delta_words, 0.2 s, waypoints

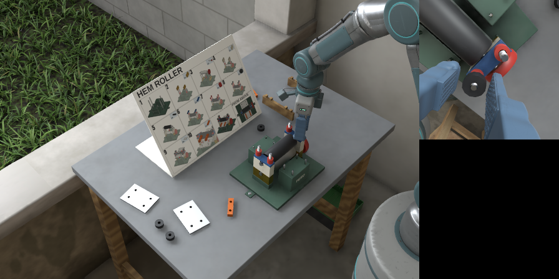R 248 1039 1059, 0 100 0, 32 0 95, 35. Base. Camera 1189, -2 72 70, 100 3 0

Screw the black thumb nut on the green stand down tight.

R left 8 up 1 ccw 31 B500500500
